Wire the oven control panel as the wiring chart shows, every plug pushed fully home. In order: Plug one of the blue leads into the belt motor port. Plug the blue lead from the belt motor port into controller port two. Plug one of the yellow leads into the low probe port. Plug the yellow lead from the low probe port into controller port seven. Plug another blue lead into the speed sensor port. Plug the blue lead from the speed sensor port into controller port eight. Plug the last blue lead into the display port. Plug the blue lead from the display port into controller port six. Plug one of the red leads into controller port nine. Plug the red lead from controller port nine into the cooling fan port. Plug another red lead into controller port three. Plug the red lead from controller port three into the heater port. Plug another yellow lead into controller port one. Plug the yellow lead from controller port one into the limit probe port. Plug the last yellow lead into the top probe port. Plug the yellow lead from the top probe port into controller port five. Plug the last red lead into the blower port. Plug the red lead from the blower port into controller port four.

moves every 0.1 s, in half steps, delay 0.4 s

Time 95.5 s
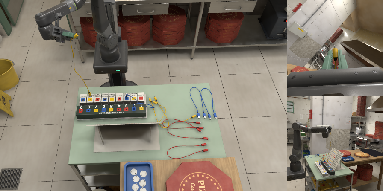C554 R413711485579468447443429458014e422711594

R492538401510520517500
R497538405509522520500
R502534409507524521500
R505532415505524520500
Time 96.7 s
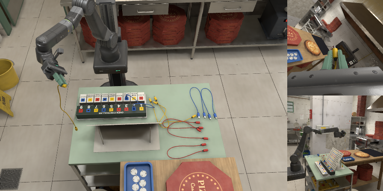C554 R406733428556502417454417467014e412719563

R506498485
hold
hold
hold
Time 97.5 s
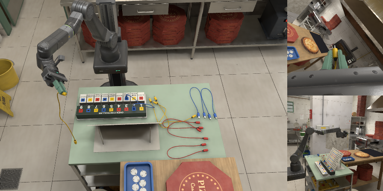C554 R407734419554503416456416468014e411723556

hold
hold
hold
hold
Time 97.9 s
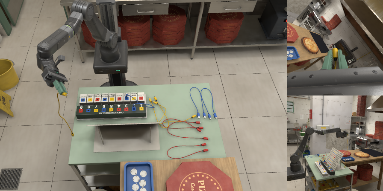C554 R407735419554503416456416468014e411723556

hold
hold
hold
hold
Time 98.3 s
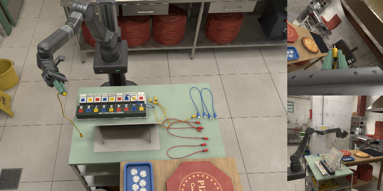C554 R407735419554503416456416468014e411723556

hold
hold
hold
hold
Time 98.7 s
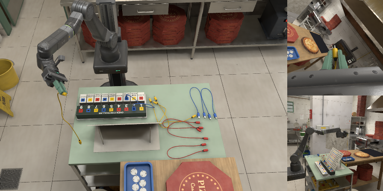C554 R407735419554503416456416468014e411723556

hold
hold
hold
hold
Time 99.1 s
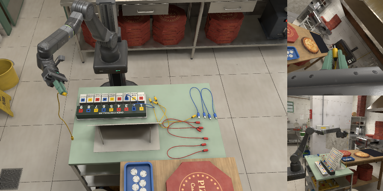C554 R407735419554503416456416468014e411723556

hold
hold
hold
hold
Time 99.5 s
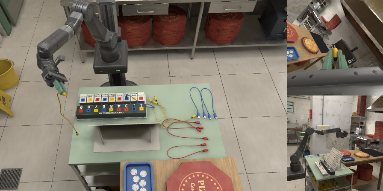C554 R407735419554503416456416468014e411723556

hold
hold
hold
hold
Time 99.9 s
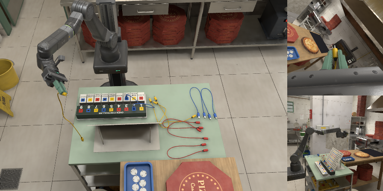C554 R407735419554503416456416468014e411723556

hold
hold
hold
hold
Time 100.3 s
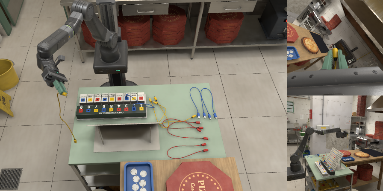C554 R407735419554503416456416468014e411723556

hold
hold
hold
hold
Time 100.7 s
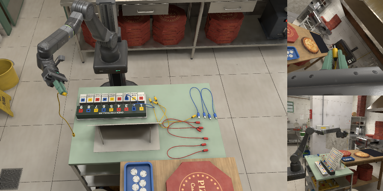C554 R407735419554503416456416468014e411723556

hold
hold
hold
hold
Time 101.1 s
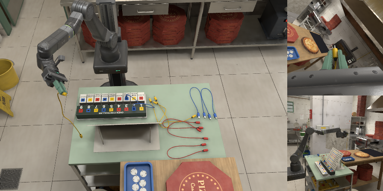C554 R407735419554503416456416468014e411723556

hold
hold
hold
hold
